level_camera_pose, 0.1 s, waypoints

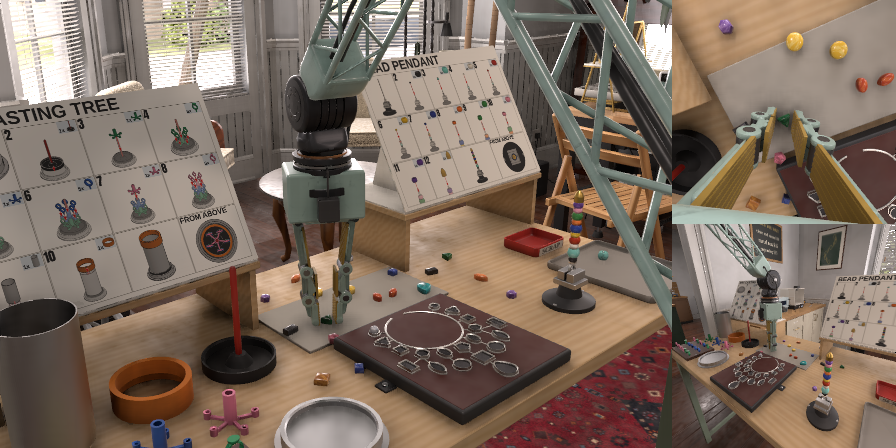R -25 526 1048, 0 100 0, 99 0 17, 25. Base. Camera 559, -1 34 94, 100 2 0
R494632512500600500599500517025 B500500500

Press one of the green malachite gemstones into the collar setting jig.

R494632512500600500598500518009
